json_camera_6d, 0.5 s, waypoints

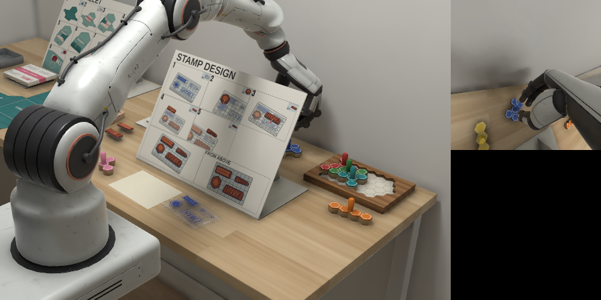R 168 -78 1700, -19 88 43, 98 14 15, 19, tips 21 46 176, 34 87 178, 9 87 178, -14 57 93, -30 55 85. Base. Camera 802, 2 -89 -46
{"arm": {"position": [0.168, -0.078, 1.700], "rotation": [-0.067, -0.445, 0.893, 0.979, 0.143, 0.145], "gripper": 0.019, "thumb": [0.021, 0.046, 0.176], "index": [0.034, 0.087, 0.178], "middle": [0.009, 0.087, 0.178], "ring": [-0.014, 0.057, 0.093], "little": [-0.030, 0.055, 0.085]}, "base": [0.000, 0.000, 0.000]}

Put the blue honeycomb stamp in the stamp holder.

{"arm": {"position": [0.167, -0.048, 1.714], "rotation": [-0.065, -0.450, 0.891, 0.979, 0.143, 0.144], "gripper": 0.019, "thumb": [0.021, 0.046, 0.176], "index": [0.034, 0.087, 0.177], "middle": [0.009, 0.087, 0.178], "ring": [-0.014, 0.057, 0.093], "little": [-0.030, 0.055, 0.084]}, "base": [0.000, 0.000, 0.000]}
